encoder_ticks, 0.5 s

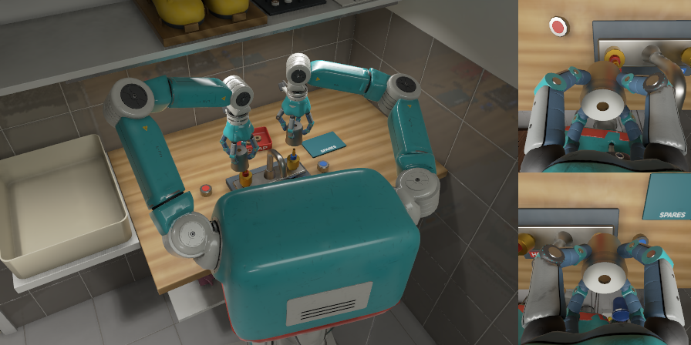R joints 98 42 -65 93 -79 101 16, 459 -99 999, 1 -1 -100, -54 -84 0, 45, tips 0 -29 123, 29 0 123, 0 30 123, -30 0 123. L joints 130 48 -102 108 -54 71 41, 388 90 1001, 0 0 -100, 84 -54 0, 46, tips 0 28 123, 30 0 123, 0 -31 123, -29 0 123. Torso joints 352. Base. Camera -542 255 1857, 69 -17 -70, -24 -97 0
3166,2520,1313,3102,1148,3196,2228,45,0,-29,123,29,0,123,0,30,123,-30,0,123,3523,2594,882,3280,1434,2853,2514,46,0,28,123,30,0,123,0,-31,123,-29,0,123,352,0,0,2048

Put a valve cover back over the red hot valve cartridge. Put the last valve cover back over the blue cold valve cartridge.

3164,2525,1319,3157,1162,3192,2279,30,0,-17,118,11,0,116,0,12,117,-13,0,117,3509,2551,890,3223,1440,2861,2502,31,0,16,119,14,0,118,0,-14,117,-11,0,117,352,0,0,2048
